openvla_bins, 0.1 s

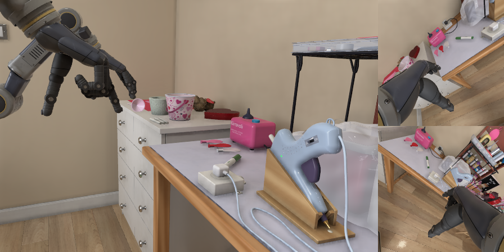R -181 -32 500, -3 98 21, 90 -6 43, 72, tips 15 -12 123, 16 105 124, 6 44 79, -10 39 71, -21 38 66. L -229 -94 875, -3 98 21, -90 6 -43, 96, tips 15 12 123, 21 -106 124, 4 -106 125, -13 -107 122, -28 -104 102. Camera 298, 3 -98 -21

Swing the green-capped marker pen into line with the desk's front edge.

128 128 128 128 128 128 188 128 128 128 128 127 128 128 128 128 128 129 125 128 128 126 128 128 128 128 128 128 255 128 128 128 128 128 128 128 128 128 128 128 128 128 128 128
